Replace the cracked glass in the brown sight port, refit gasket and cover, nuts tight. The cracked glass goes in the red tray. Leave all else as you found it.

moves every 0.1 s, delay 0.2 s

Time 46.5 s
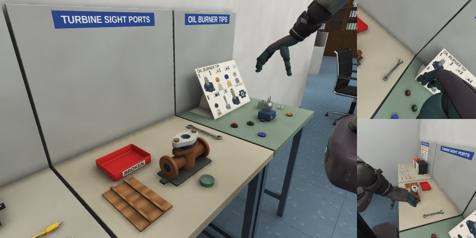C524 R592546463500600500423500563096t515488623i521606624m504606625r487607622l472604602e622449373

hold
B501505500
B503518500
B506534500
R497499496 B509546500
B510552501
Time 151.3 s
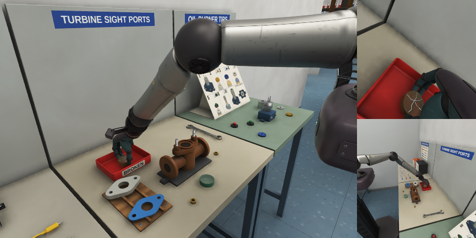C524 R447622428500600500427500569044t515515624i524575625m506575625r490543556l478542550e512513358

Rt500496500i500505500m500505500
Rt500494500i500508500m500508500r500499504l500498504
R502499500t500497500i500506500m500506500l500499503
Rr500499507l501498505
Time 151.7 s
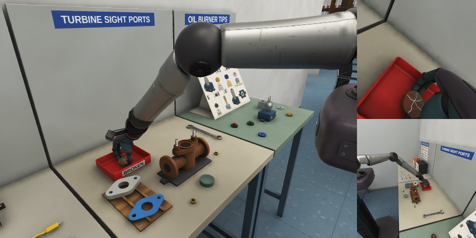C524 R447622428500600500428500569052t515512624i524579625m507579625r490542556l478542551e512514358

Rl501499503
R502498500r500500504
R502496500r500500502l500500502
R502492500r500500502
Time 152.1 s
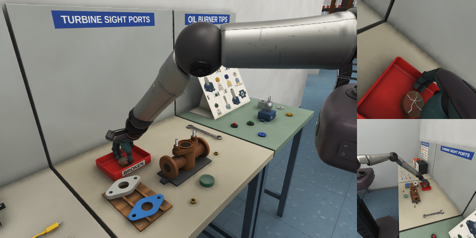C524 R447622428500600500427500569059t515510624i524584625m507584625r490540564l479539556e512514358

R502487500l500500502
R502482500
R502476500l501500501
R502470500500501500500t500497500i500503500m500503500l501500501
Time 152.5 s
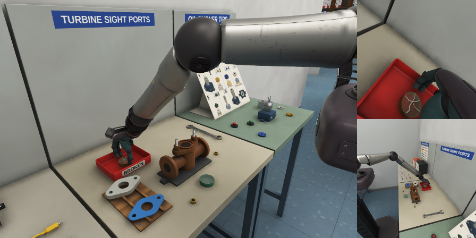C524 R447619428500600500427500569059t515510624i524584625m507584625r490540566l478539558e512511357

R503460500500505500500e499476483
R505452499500509500500i500503500
R506452498500511500500
R508460498500510500500
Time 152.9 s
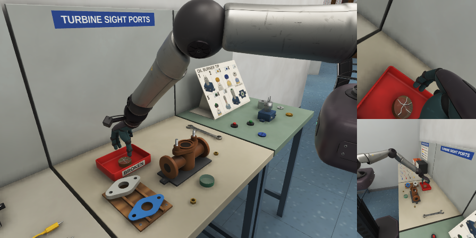C524 R447608428500600500430500571064t515507624i524586625m507587625r490540566l479539559e512505354

R509467498500510500500
R511470499500510499500e499513466
R508476498e499525466
R504485498500503500500e500522476
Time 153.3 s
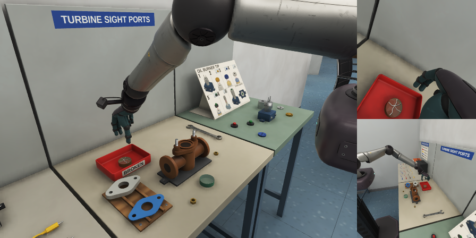C524 R450595427500600500439500579065t515507624i524587625m507587625r490540566l479539559e512498344

hold
hold
hold
R504495499500502500500
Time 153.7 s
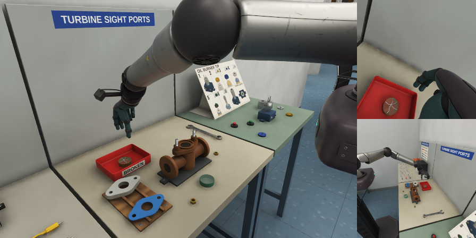C524 R451590426500600500443500582065t515507624i524587625m507587625r490540566l479539559e511504336

R503494498
R502495498500501500500
hold
hold
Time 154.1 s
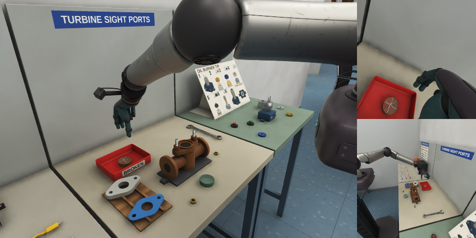C524 R451588426500600500444500583065t515507624i524587625m507587625r490540566l479539559e512504334

hold
R502499500
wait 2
R510496497
R519492494
R532486489
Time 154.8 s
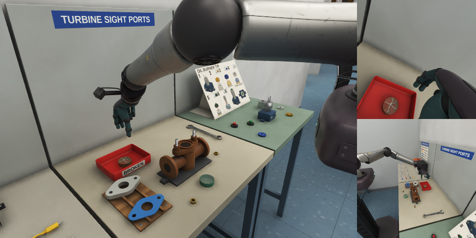C524 R451589426500600500444500583065t515507624i524587625m507587625r490540566l479539559e512504334

R541482485
R550478482
R556477480
R559478479e516461477
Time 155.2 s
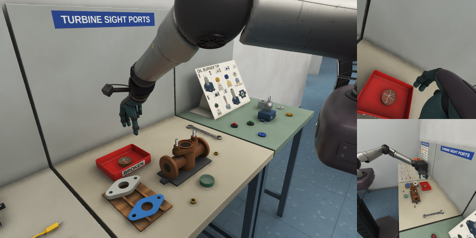C524 R460585423500600500444500583065t515507624i524587625m507587625r490540566l479539559e513496329

R561481478e517467475
R562485478e516476474
R563489478e515484473
R563497478500503499500e513494473
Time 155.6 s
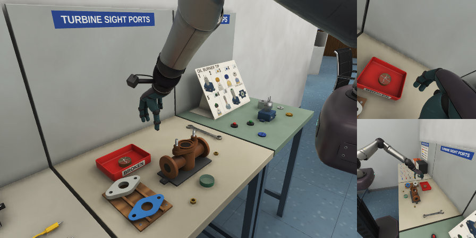C524 R482576415499600500444500583065t515507624i524587625m507587625r490540566l479539559e520479319

R562505478500507499500e511503472
R559517479500516499500e509507475
R554529481500525500500e506509481
R546542484499533500500e500505496
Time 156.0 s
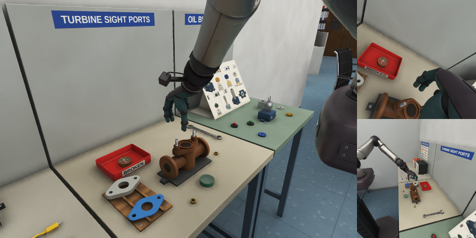C524 R501575408500600500447500585065t515507624i524587625m507587625r490540566l479539559e524478311

R537551488500537500500
R528557491500536499500
R519560494500531499500
R512556496500521500500
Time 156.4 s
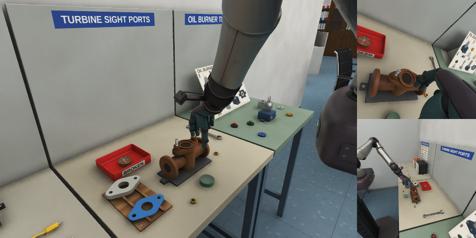C524 R518588402500600500479500598065t515507624i524587625m507587625r490540566l479539559e524481308

R507548498500512500500
R505535498500505500500
R503523499
R502512500
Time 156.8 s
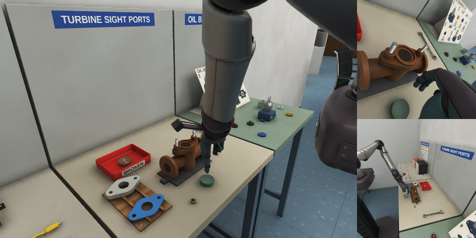C524 R523608400500600500509500600065t515507624i524587625m507587625r490540566l479539559e518488317

hold
hold
hold
R502505500
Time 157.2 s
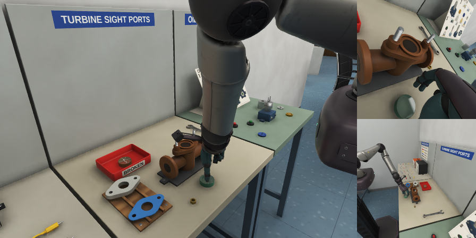C524 R523615400500600500511500599065t515507624i524587625m507587625r490540566l479539559e517495317

R502511500
R502517500
R502518500
R502516500
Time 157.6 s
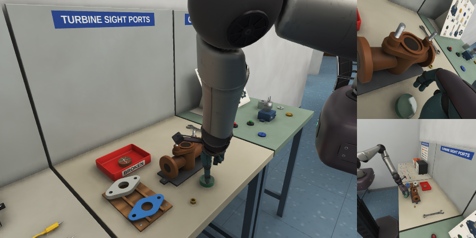C524 R523617400500600500511500599065t515507624i524587625m507587625r490540566l479539559e516497316

R502512500t500505500i500494500m500495500
R501507500
Rt500505500i500495500m500495500
R501501500t500504500i500495500m500495500
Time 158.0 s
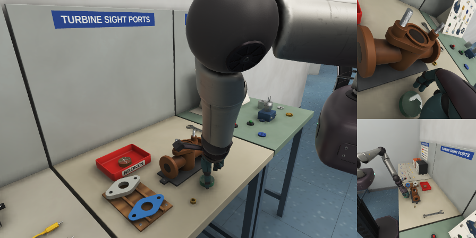C524 R523623400500600500511500599058t515510624i524583625m507583625r490540566l479539559e516504316

Rt500504500i500495500m500495500
Rt500504500i500495500m500495500
Rt500504500i500495500m500495500
Rt500504500i500495500m500495500
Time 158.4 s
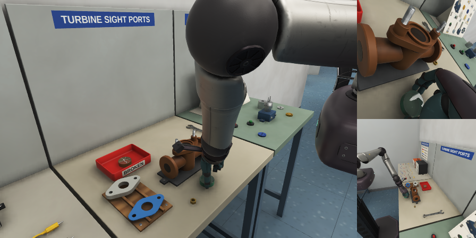C524 R523623400500600500511500599047t515515624i524577625m506577625r490540566l479539559e516504316

Rt500502500i500499500m500499500
Rt500507499i500499500m500498499r500500499l500500499
Rt501513498i499496499m500496498r500500497l500500497
Rt501514498i499495499m500494498
Rt501514498i499492499m500492499r500500497l501500497
Rr500500497
R501497500r500500497l500501498
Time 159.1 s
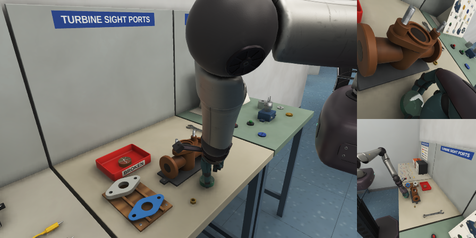C524 R523623400500600500511500599044t515517624i524575625m507576625r490540563l479539557e516504316

R501494500r500500497l500500498
R502486500
R502476500500499500500r500501497l500501498
R500464501500497500500
